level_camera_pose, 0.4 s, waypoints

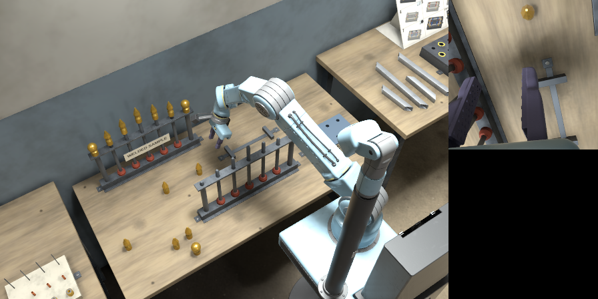R -122 1358 1118, -34 92 -18, -46 0 89, 43. Base. Camera 1562, -4 79 61, 100 6 0
R470840529466592482454500589043 B500500500

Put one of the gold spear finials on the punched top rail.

R451875528469594485456500590043
